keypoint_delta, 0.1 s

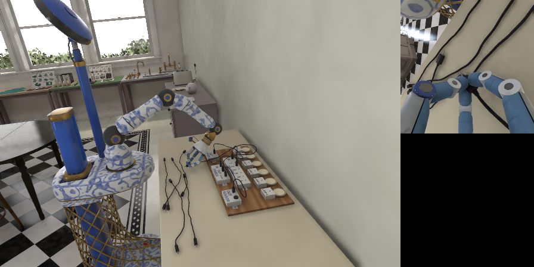R -127 699 1280, -67 67 -32, 61 74 28, 5, tips 0 -7 144, 12 3 145, -11 3 145. Base. Camera 750, -3 38 93, 100 9 0

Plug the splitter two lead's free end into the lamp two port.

R501499501502504501496497498t500503498i486496492m515496491 B500500500
